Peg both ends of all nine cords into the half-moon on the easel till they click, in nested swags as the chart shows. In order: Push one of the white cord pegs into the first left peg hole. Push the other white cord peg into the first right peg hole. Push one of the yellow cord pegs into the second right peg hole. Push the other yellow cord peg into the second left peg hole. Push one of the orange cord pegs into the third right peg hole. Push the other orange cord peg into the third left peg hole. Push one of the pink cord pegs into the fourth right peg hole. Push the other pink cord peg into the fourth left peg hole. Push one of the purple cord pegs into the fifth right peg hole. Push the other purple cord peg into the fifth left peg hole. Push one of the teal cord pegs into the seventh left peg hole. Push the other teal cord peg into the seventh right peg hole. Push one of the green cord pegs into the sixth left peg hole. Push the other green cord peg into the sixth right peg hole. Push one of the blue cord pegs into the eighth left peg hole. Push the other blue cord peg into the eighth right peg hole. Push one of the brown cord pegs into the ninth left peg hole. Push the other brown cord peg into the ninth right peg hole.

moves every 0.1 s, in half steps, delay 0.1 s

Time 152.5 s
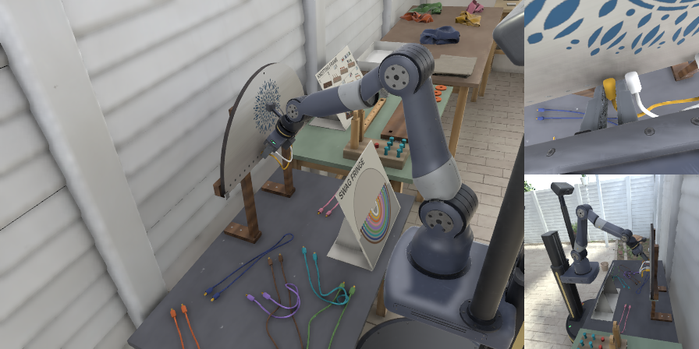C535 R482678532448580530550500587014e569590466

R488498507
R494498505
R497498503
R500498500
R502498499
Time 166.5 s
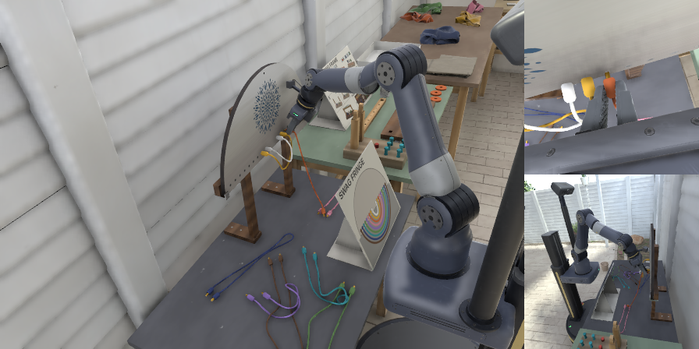C535 R505677566457587525550500587013e571596483

R491500505
R489500506
R489500506
R486500508
R485500510
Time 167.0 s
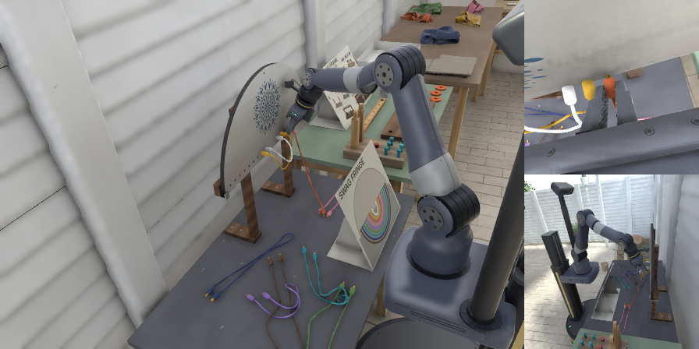C535 R504677566458587525550500587013e570597484

R482500509
R480500511
hold
hold
R491498505
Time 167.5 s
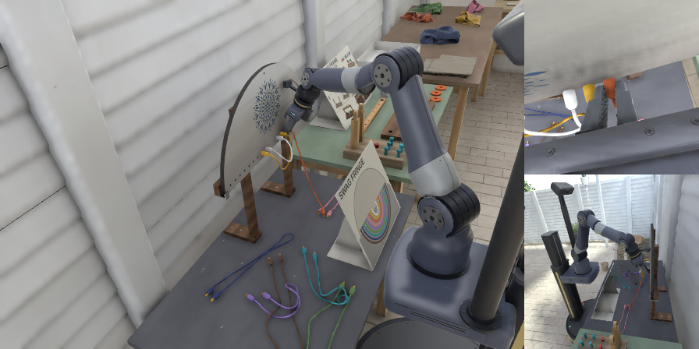C535 R503677567458588524550500587013e569598485

R497498503
R500498500
R503498497
hold
hold
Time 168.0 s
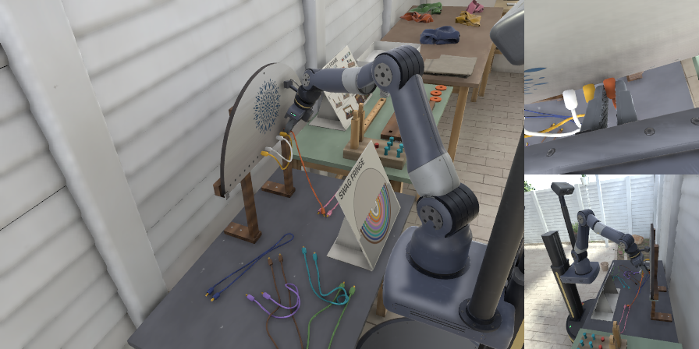C535 R503677567457587525550500587013e570597484

hold
R502498499500500500510
R502498499500500500506
hold
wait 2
R506494498500498500500
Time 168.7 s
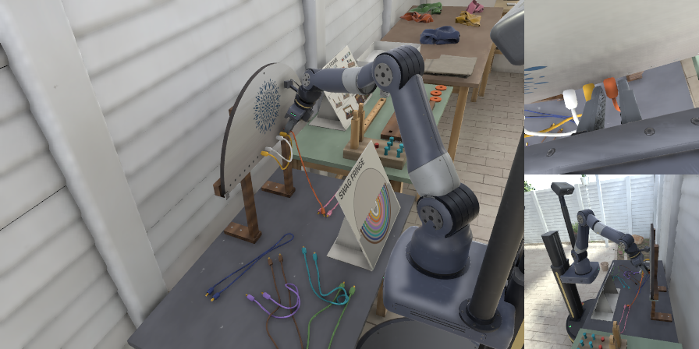C535 R503677567457587525550500587019e570597484

R511486494501496502500
R521474491504492502500
R532462489507488502515
R552448489508482501500
R571438489510478502500
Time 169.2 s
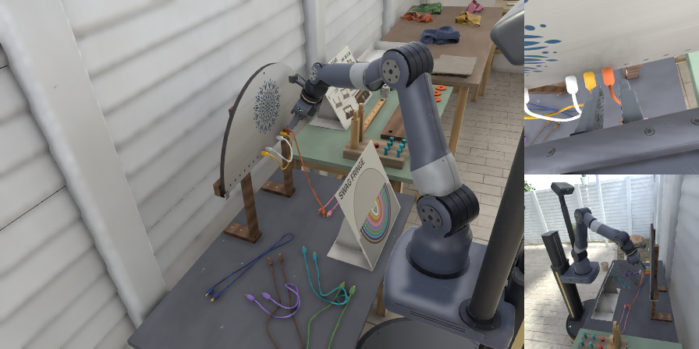C535 R509671565454585525544497590026e574594481

R582434490512474503500
R587438494512472503500
R590448497511470501500
R594462499512468498500
R598488501512468498500
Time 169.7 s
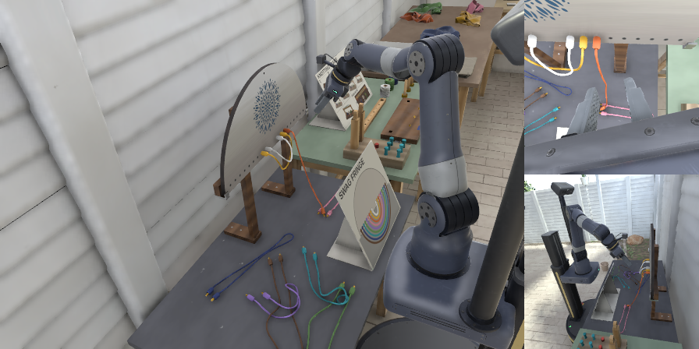C535 R532655563446582522519486597034e586588472

R598518504510468497500
R586552508511466494500
R566576509509464492500
R544592503508464491500
R523600497507466489500
